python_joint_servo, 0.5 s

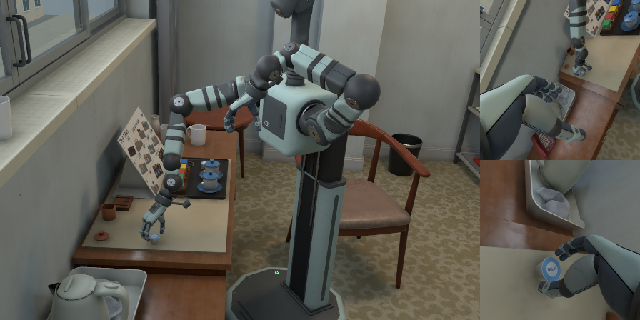R joints 79 25 48 84 13 30 -55, 527 -126 665, -1 -1 -100, 96 27 -1, 51, tips 12 8 105, 20 71 105, 6 71 106, -8 34 55. L joints 158 53 74 127 67 -42 -51, 333 158 1155, -12 13 -98, -64 75 17, 70, tips 13 2 105, 17 -81 105, 3 -81 105, -11 -81 102. Torso joints 712. Base. Camera 1013 1326 1678, -45 -79 -42, -88 48 4
right.servo_j([1.377, 0.441, 0.837, 1.461, 0.235, 0.518, -0.963])
right.gripper.move(0.051)
right.move_thumb(0.012, 0.008, 0.105)
right.move_index(0.020, 0.071, 0.105)
right.move_middle(0.006, 0.071, 0.106)
right.move_ring(-0.008, 0.034, 0.055)
left.servo_j([2.749, 0.923, 1.286, 2.217, 1.172, -0.730, -0.888])
left.gripper.move(0.070)
left.move_thumb(0.013, 0.002, 0.105)
left.move_index(0.017, -0.081, 0.105)
left.move_middle(0.003, -0.081, 0.105)
left.move_ring(-0.011, -0.081, 0.102)
torso.move(0.712)
base.move(0.000, 0.000, 0.000)

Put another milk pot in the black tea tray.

right.servo_j([1.334, 0.431, 0.852, 1.417, 0.216, 0.515, -0.986])
right.gripper.move(0.046)
right.move_thumb(0.012, 0.011, 0.105)
right.move_index(0.020, 0.067, 0.105)
right.move_middle(0.006, 0.067, 0.106)
left.servo_j([2.751, 0.921, 1.286, 2.214, 1.174, -0.733, -0.890])
left.gripper.move(0.071)
left.move_thumb(0.012, 0.003, 0.105)
left.move_middle(0.004, -0.081, 0.105)
left.move_ring(-0.010, -0.081, 0.102)
torso.move(0.710)
